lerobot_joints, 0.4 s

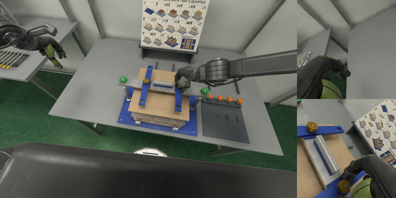R joints 112 41 -131 122 -133 42 -103, 450 -115 955, 0 0 -100, 89 45 0, 31, tips 15 23 124, 24 69 125, 6 70 125, -10 41 66, -22 39 59. L joints 112 85 -107 114 -115 70 -128, 456 436 1056, 0 0 -100, -94 -34 0, 51, tips 15 -14 124, 24 -80 125, 6 -80 125, -10 -40 66, -21 -39 60. Torso joints 461. Base. Camera 89 7 1413, 50 5 -86, 10 -99 0
{"right_j1.pos": 111.6, "right_j2.pos": 40.7, "right_j3.pos": -130.8, "right_j4.pos": 122.1, "right_j5.pos": -132.6, "right_j6.pos": 41.6, "right_j7.pos": -103.2, "right_grip.pos": 33, "right_thumb_x.pos": 15.0, "right_thumb_y.pos": 23.2, "right_thumb_z.pos": 123.8, "right_index_x.pos": 23.6, "right_index_y.pos": 69.1, "right_index_z.pos": 125.0, "right_middle_x.pos": 6.3, "right_middle_y.pos": 70.2, "right_middle_z.pos": 125.3, "right_ring_x.pos": -10.0, "right_ring_y.pos": 40.7, "right_ring_z.pos": 66.2, "right_little_x.pos": -21.7, "right_little_y.pos": 39.5, "right_little_z.pos": 59.1, "left_j1.pos": 112.2, "left_j2.pos": 85.4, "left_j3.pos": -107.1, "left_j4.pos": 113.7, "left_j5.pos": -115.2, "left_j6.pos": 69.6, "left_j7.pos": -127.7, "left_grip.pos": 53, "left_thumb_x.pos": 15.4, "left_thumb_y.pos": -13.7, "left_thumb_z.pos": 124.1, "left_index_x.pos": 23.9, "left_index_y.pos": -80.1, "left_index_z.pos": 125.5, "left_middle_x.pos": 5.9, "left_middle_y.pos": -79.5, "left_middle_z.pos": 125.3, "left_ring_x.pos": -10.1, "left_ring_y.pos": -39.9, "left_ring_z.pos": 66.0, "left_little_x.pos": -21.4, "left_little_y.pos": -39.2, "left_little_z.pos": 59.7, "t1.pos": 460.8, "forward.pos": 0.0, "left.pos": 0.0, "turn_left.pos": 0.0}

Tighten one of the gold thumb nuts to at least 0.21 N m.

{"right_j1.pos": 112.3, "right_j2.pos": 40.9, "right_j3.pos": -131.4, "right_j4.pos": 121.5, "right_j5.pos": -131.3, "right_j6.pos": 39.4, "right_j7.pos": -106.0, "right_grip.pos": 33, "right_thumb_x.pos": 14.9, "right_thumb_y.pos": 23.1, "right_thumb_z.pos": 123.8, "right_index_x.pos": 23.6, "right_index_y.pos": 69.2, "right_index_z.pos": 124.9, "right_middle_x.pos": 6.3, "right_middle_y.pos": 69.8, "right_middle_z.pos": 125.3, "right_ring_x.pos": -10.1, "right_ring_y.pos": 40.7, "right_ring_z.pos": 66.4, "right_little_x.pos": -21.4, "right_little_y.pos": 39.5, "right_little_z.pos": 58.8, "left_j1.pos": 112.1, "left_j2.pos": 85.5, "left_j3.pos": -107.1, "left_j4.pos": 113.7, "left_j5.pos": -115.2, "left_j6.pos": 69.7, "left_j7.pos": -127.6, "left_grip.pos": 53, "left_thumb_x.pos": 15.3, "left_thumb_y.pos": -13.9, "left_thumb_z.pos": 124.1, "left_index_x.pos": 23.9, "left_index_y.pos": -80.1, "left_index_z.pos": 125.4, "left_middle_x.pos": 5.9, "left_middle_y.pos": -79.5, "left_middle_z.pos": 125.4, "left_ring_x.pos": -10.2, "left_ring_y.pos": -39.9, "left_ring_z.pos": 66.1, "left_little_x.pos": -21.6, "left_little_y.pos": -38.8, "left_little_z.pos": 58.9, "t1.pos": 460.8, "forward.pos": 0.0, "left.pos": -0.2, "turn_left.pos": 0.0}
